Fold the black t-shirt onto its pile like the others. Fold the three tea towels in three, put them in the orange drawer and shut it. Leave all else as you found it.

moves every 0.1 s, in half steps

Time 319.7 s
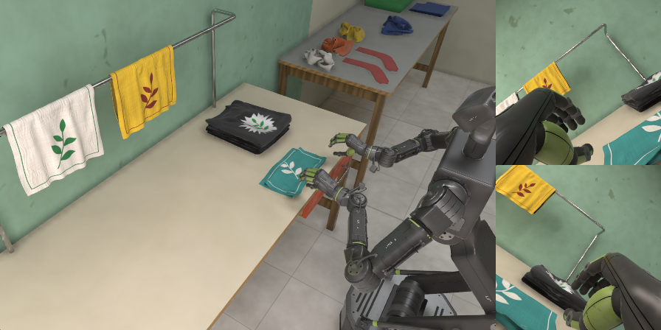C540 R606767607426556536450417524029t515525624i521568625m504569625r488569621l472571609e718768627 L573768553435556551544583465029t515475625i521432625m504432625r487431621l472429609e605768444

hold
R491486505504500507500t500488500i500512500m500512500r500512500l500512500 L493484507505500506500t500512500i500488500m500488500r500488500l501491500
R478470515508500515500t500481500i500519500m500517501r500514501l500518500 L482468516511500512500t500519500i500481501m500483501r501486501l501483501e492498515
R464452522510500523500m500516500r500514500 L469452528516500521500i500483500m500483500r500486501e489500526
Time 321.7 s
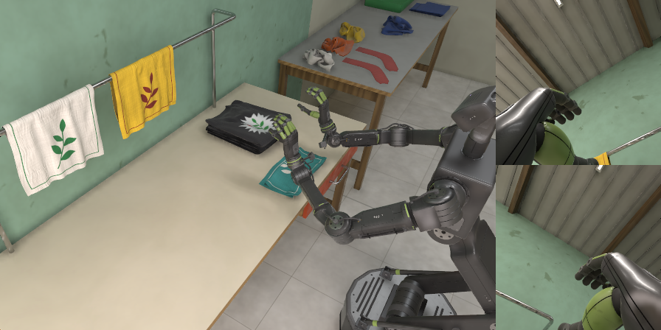C540 R571719628415466541530406485066t515506624i521587626m504587625r487588622l472589609e680758620 L539720577426465558473594521067t515494625i521412625m504413625r487412622l473411609e594759483

R503498500
hold
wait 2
R503498500
R504498502
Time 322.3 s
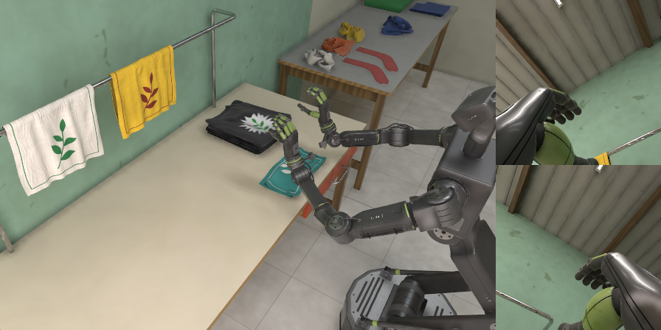C540 R571719628415466541530406485066t515506624i521587626m504587625r487588622l472589609e680758620 L539720577426466558473594521067t515494625i521412625m504413625r487412622l473411609e594759483

hold
hold
hold
B501501500
B505506500
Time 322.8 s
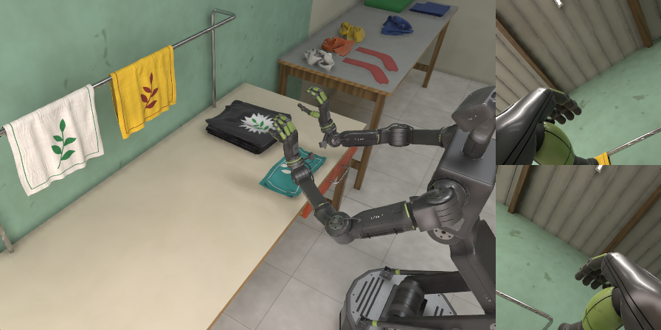C540 R571719628415466541531406485066t515506624i521587626m504587625r487588622l472589609e680758620 L539720577426466558473594521067t515494625i521412625m504413625r487412622l473411609e594759483

B512512500
B518518501
B523524501
B528529501
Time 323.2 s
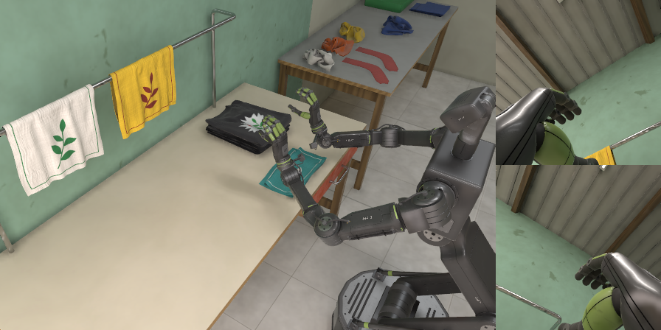C540 R559719625415466541530406485066t515506624i521587626m504587625r487588622l472589609e669758618 L527720574426466558473594521067t515494625i521412625m504413625r487412622l473411609e584759481

R502496496 B533534501
B536538501
B540542501
B543545501
